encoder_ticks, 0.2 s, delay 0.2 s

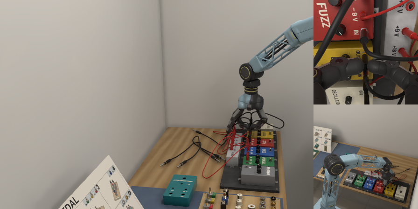R joints 8 19 -22 109 6 51 -36, 595 -276 90, 3 -7 -100, 100 8 2, 4, tips 0 -15 159, 30 95 176, 0 12 161, -30 95 175. Torso joints 321. Base. Camera 242 1500 722, 41 -87 -27, -91 -41 -5
2135,2260,1796,3286,2111,2627,1635,4,0,-15,159,30,95,176,0,12,161,-30,95,175,321,0,0,2048

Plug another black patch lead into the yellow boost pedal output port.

2140,2272,1800,3293,2119,2610,1629,0,0,10,142,30,94,176,0,-23,133,-30,96,176,320,0,0,2048
